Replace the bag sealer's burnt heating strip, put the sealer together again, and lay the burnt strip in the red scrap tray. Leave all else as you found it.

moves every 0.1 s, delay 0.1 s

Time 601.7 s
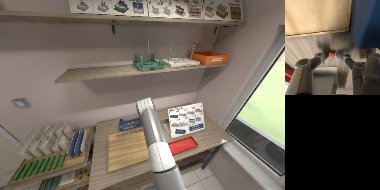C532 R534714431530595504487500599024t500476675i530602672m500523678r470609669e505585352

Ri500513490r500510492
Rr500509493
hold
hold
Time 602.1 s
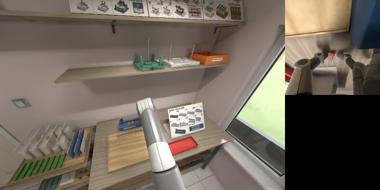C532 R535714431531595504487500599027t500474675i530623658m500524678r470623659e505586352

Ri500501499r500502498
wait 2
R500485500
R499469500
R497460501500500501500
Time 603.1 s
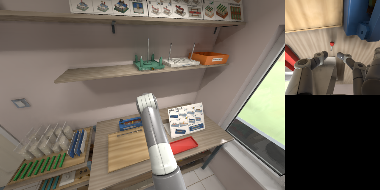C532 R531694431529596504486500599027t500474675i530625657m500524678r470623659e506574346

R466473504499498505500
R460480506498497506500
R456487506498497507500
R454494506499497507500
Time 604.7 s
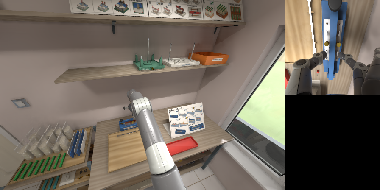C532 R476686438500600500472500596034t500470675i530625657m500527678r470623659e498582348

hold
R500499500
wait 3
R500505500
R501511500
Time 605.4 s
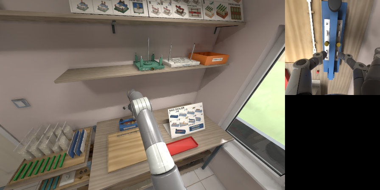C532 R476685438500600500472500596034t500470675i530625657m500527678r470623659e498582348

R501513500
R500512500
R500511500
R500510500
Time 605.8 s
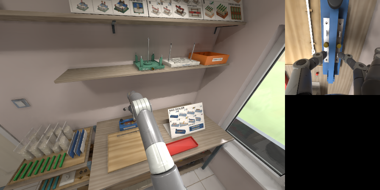C532 R476690438500600500472500596034t500470675i530625657m500527678r470623659e498584349

R500506500
hold
hold
Rt500503500m500496500r500502498
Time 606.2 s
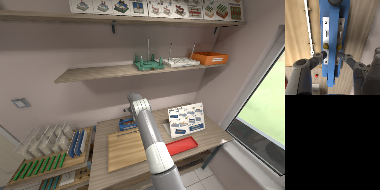C532 R476693438500600500472500596034t500470675i530625657m500527678r470623659e498585350

Rt500511500m500489500
Rt500505499i500498502m500492498r500501499
Rt500501500i500501500m500498500r500502498
Rt500501500m500498500
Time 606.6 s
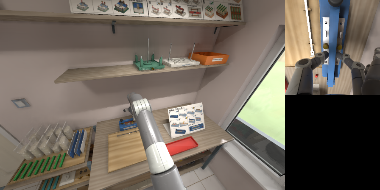C532 R476693438500600500472500596021t500476675i530624657m500520677r470622660e498585350

Rt500510497i500498502m500485495r500500499
Rt500519493i500493506m500472488r500497502
Rt500523490i500490508m500467483r500494505
Ri500491507r500494504
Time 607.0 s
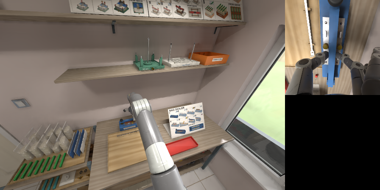C532 R476693438500600500472500596016t500478675i530621661m500517677r470616664e498585350

Rt500522491i500492506r500495503
Ri500492505m500467483r500496503
Ri500492505
R500498500i500492505r500502499
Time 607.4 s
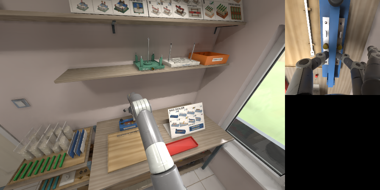C532 R476693438500600500472500596015t500479675i530609669m500517677r470606671e498585350

R500494500i500492505
R500489500i500492504
R500487500
R500486500
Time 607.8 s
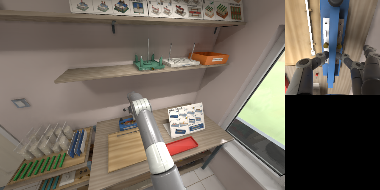C532 R476690438500600500472500596015t500479675i530599675m500517677r470608670e498584349

R500487500i500496502
R501487500
R501485500
R500484500
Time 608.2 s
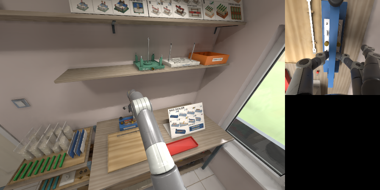C532 R476685438500600500472500596015t500479675i530596676m500517677r470608670e499582348

R500490500
hold
hold
hold
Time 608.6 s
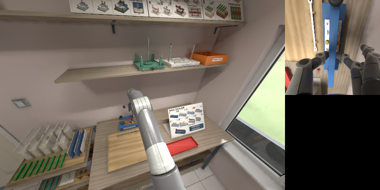C532 R476682438500600500472500596015t500479675i530595676m500517677r470608670e499580348

R492486495500495500500
R481475490500490500500
R467480482500484500500
R457493476500479500500
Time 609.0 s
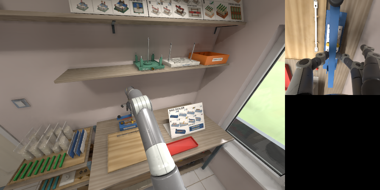C532 R470675436500600500462500592015t500479675i530595676m500517677r470608670e498577346

R452499475500477500500
R451499474499476500500
R451499474499476500500
R452499475500476500500
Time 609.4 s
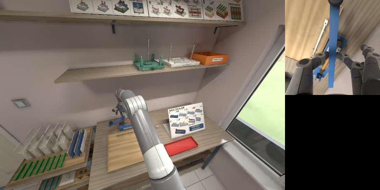C532 R449675424500600500431500572015t500479675i530595676m500517677r470608670e491574341

R452499474500476501500
R452499474500476501500
R454502476500477501500
R456507477500479500500
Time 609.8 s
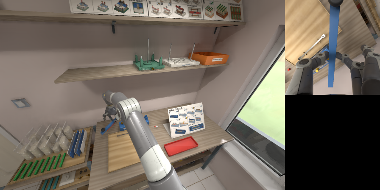C532 R427675412500600500409500542015t500479675i530595676m500517677r470608670e483575337

R460513478500480500500
R464518480500482501500
R471525484500485501500
R477529488500488501500
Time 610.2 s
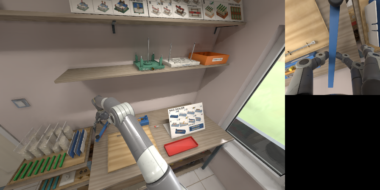C532 R410682403500600500401500513015t500479675i530595676m500517677r470608670e475581335

R482531491500492500500
R488531493500494500500
R493531496500496501500
R496530498500498501500
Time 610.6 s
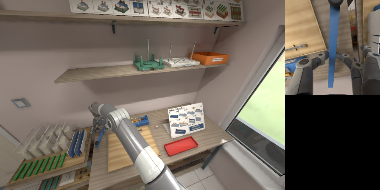C532 R403697399500600499400500500015t500479675i530595676m500517677r470608670e469591336

R498528498
R498525498
R499516500
R501507500
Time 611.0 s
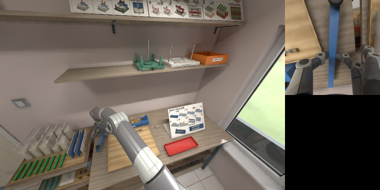C532 R401710399500600499400500499015t500479675i530595676m500517677r470608670e467600337

R501502500
R500502500500499500500t500516494m500475489
Rt500505498m500491497
Rt500499500m500501500
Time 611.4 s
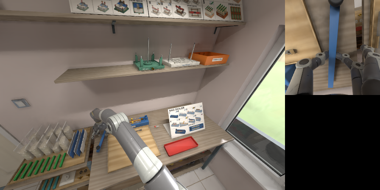C532 R401711399500600499400500498016t500478675i530595676m500518677r470608670e467600338

Rt500498500m500502500
Rt500497500m500503500
Rt500496500m500503500
Rt500494500i500514492m500507500r500508494
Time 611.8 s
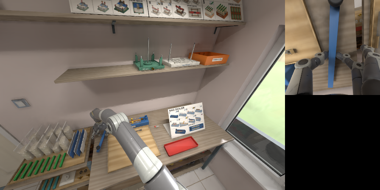C532 R401711399500600499400500498022t500475675i530595676m500521678r470608670e467600338

Ri500522487r500512491
Ri500523485r500512490
Ri500515489r500509493
Rt500500501i500509493r500505496
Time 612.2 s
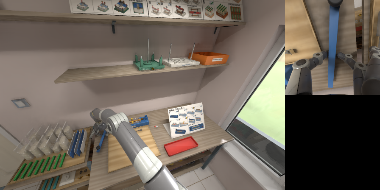C532 R401711399500600499400500498033t500470675i530617664m500527678r470619662e467600338

Ri500506495
Rr500504496
hold
Rr500502498
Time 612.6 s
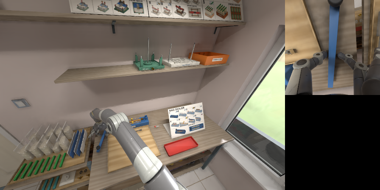C532 R401711399500600499400500498033t500470676i530624657m500527678r470623658e467600338

hold
hold
R501483500
R501466500500501500500
R505457503500505500500
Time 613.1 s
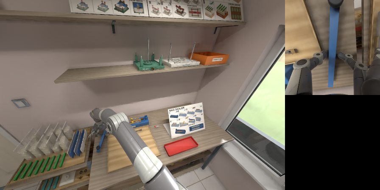C532 R402708399500600499400500498033t500470676i530624657m500527678r470625657e467598337

R511459506500511500500t500505500m500497501
R518463512500519500500m500496501
R525470516500526500500t500501500m500499500
R528481518499530499500t500506498i500498502m500492497r500498502
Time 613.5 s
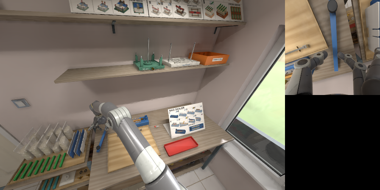C532 R406690402499600500401499516028t500473676i530624657m500525678r470625657e471587335

R529490518499531499500t500501500i500501500m500498500r500500501
R528496518500530500500
R528498518500530500500
R529499519500531500500e504498502
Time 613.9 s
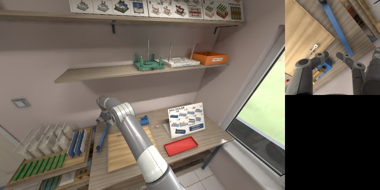C532 R419685410499600500419499559023t500476676i530625657m500522678r470625657e476582336

R528501518500530500500r500501499e504499503
R528500517500530499500
R529499518500530499500
R529500519500530500500r500502498
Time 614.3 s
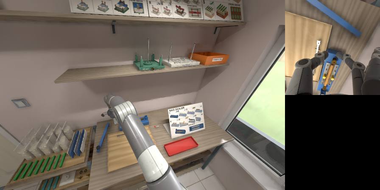C532 R431684418500600500456500590024t500475676i530624658m500523678r470623658e479581338

R528500519500531500500
R528500518500531500500
R528500518500530500500
R529500518500530500500
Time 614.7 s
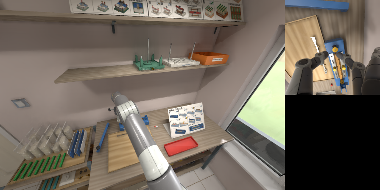C532 R444684426500600500504500600024t500475676i530624658m500523678r470623659e482583341

R529500518500530500500r500503497
R528500518500530500500
R528500518500530500500
R528501518500530500500
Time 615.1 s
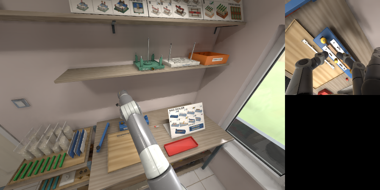C532 R458684436500600500554500584024t500475676i530624658m500523678r470622659e486587346

R526503517500527500500
R519511512500520499500
R511518507500512499500
R505513503501505500500
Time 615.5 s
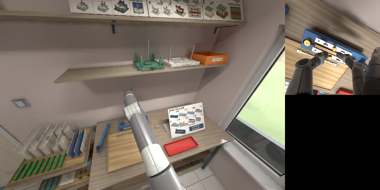C532 R468688442500600499581500559024t500475676i530624658m500523678r470622659e488593350

hold
R500499500
hold
hold
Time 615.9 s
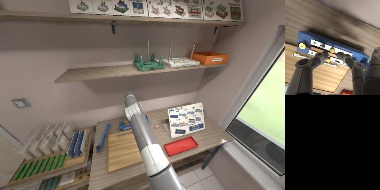C532 R469690443500600500582500557024t500475676i530624658m500523678r470622659e488593350

hold
R500505500
R499510500
R499512500
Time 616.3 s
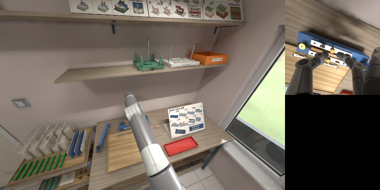C532 R469691443500600500582500557024t500475676i530624658m500523678r470622659e488594350

R500511500
R500511501500500500500
R500510501
hold
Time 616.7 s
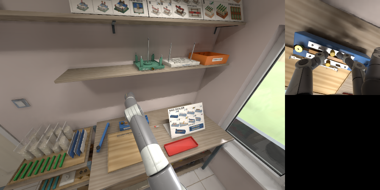C532 R469696443500600500582500557023t500476676i530624658m500523678r470622659e488597351

hold
R499501499
Rt500503501m500495500r500502498
Rt500504501m500494500
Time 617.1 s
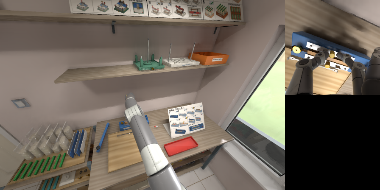C532 R469697443500600500582500557022t500478675i530624658m500522678r470622659e488597351

Rm500494500
R500500500t500501500m500497499
Rt500505497i500499501m500489495r500501499
Rt500509496i500494505m500484493r500497503
Rt500505497i500490508m500491496r500493506
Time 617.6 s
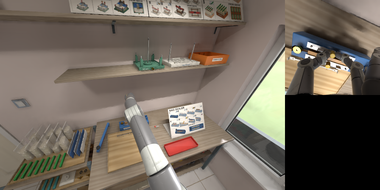C532 R469698443500600500582500557013t500481676i530623658m500517678r470621661e488597351

Rt500506498m500490497r500491507
Ri500492506r500492506
Ri500492505r500494504
R500499500i500492505m500489496
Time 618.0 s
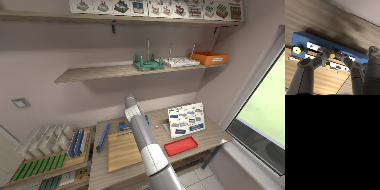C532 R469698443500600500582500557013t500481675i530613667m500517678r470611668e488597351

R500496500i500492505r500497502
R500492500i500492505r500495503
R500489500t500507498i500493504m500488496
R500487500t500509497m500486495
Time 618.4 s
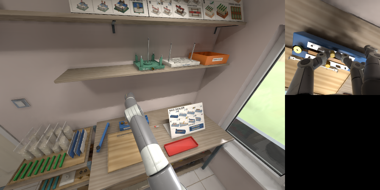C532 R469696443500600500582500557011t500482675i530603673m500516678r470606671e488597350

R500487499t500505499i500497501m500492497r500497502
R499487500m500497499r500498501
R500491500t500496502i500521487m500507503r500517488
hold
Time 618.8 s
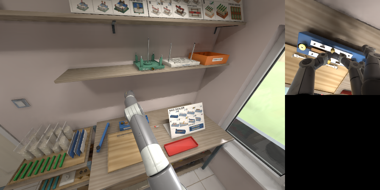C532 R468690443500600500582500557000t500487674i530599674m500508675r470603673e489594350

Ri500517488
Ri500506495r500507494
Ri500505496r500505495
hold
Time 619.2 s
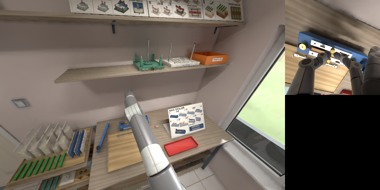C532 R469690443500600500582500557007t500484675i530618663m500514678r470621660e489594350

R501501500i500505496r500505496
Ri500504496r500503497
Rr500505496
Ri500503497r500502498
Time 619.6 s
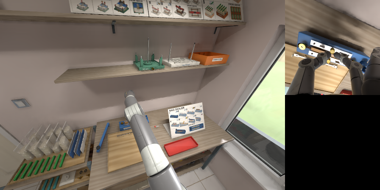C532 R469690443500600500582500557007t500483676i530622659m500514678r470623658e489594350

Ri500504496
hold
Rt500492500i500505496m500509500
Ri500503497
Ri500503497
Ri500501499
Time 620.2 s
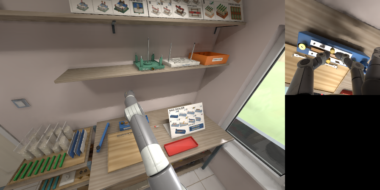C532 R469690443500600500582500557018t500479676i530624658m500520678r470625657e489594350

hold
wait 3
R500500499
hold
hold
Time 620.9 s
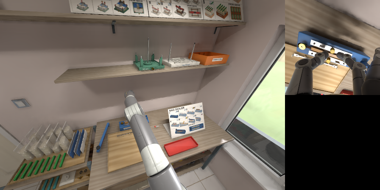C532 R469690442500600500582500557024t500476676i530625656m500523678r470625657e489594350

R500499500
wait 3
R501505500
R501510500
R500512500
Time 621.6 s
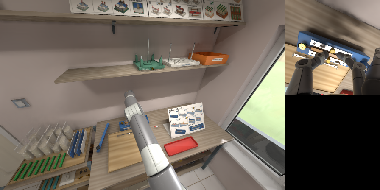C532 R469691443500600500582500557024t500476676i530625656m500523678r470625657e489594350

R500511500
R500510500
R500508500
R500505500
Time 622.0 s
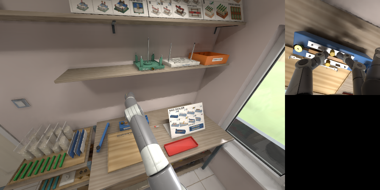C532 R469696442500600500582500557024t500476676i530625656m500523678r470625657e488596351

hold
Rt500498501
Rt500502501m500497501
Rt500503501m500496501
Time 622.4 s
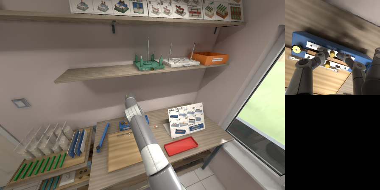C532 R469697442500600500582500557023t500477675i530625657m500523678r470625657e488597351

Rt500504500m500495500
Rt500505500m500494500
Rt500504499i500499501m500494498r500499501
Rt500509497i500494505m500486494r500494505
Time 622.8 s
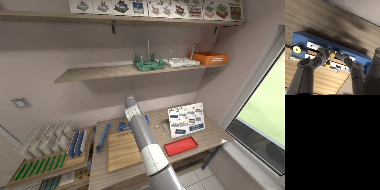C532 R469697442500600500582500557015t500480676i530625657m500518679r470625657e488597351

R500499500t500514494i500493506m500478490r500493506
R500496500t500514494i500493506m500478490r500492506
R500492500t500515494i500492506m500477490r500492506
R500488500i500492506r500492506
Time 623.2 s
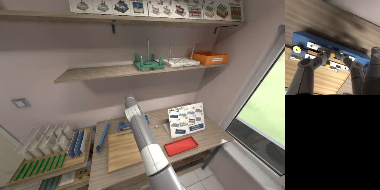C532 R469697442500600500582500557012t500482675i530618663m500517678r470617663e488597350

R500489499i500492506r500492505
R500488500i500492505r500492505
R501487500i500492505r500492505
R501491500i500493504r500492505
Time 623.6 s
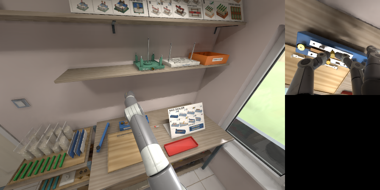C532 R469691443500600500582500557012t500482675i530608670m500517678r470607670e489594350

Ri500493504r500492505
hold
hold
R503487493i500497501
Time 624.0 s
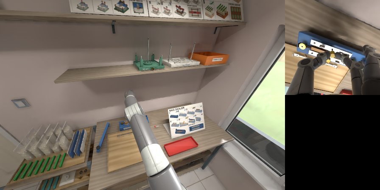C532 R469690442500600500582500557012t500482675i530600674m500517678r470599675e489593350

R507477485
R512481474i500497501
R517494464500501499500i500497501
R519499459501501498500
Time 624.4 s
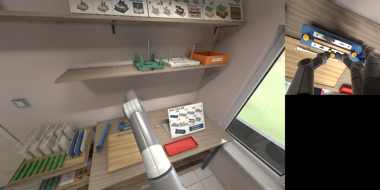C532 R474683432500600501583500556012t500482675i530596675m500517678r470598675e489577341

R521500456
R521503457500500499500
R520509461500500499500
R517517467
